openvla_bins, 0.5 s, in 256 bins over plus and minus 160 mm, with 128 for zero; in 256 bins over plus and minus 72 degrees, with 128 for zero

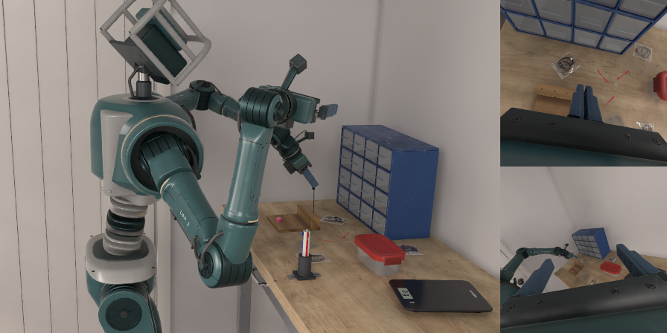R 113 -131 1232, 45 -14 88, 87 29 -40, 110. L 207 53 1980, 57 75 34, 23 25 -94, 3. Base. Camera 1576, 3 -97 -25

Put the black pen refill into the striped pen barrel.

128 128 128 128 128 128 255 125 66 85 126 161 138 1 128 128 128
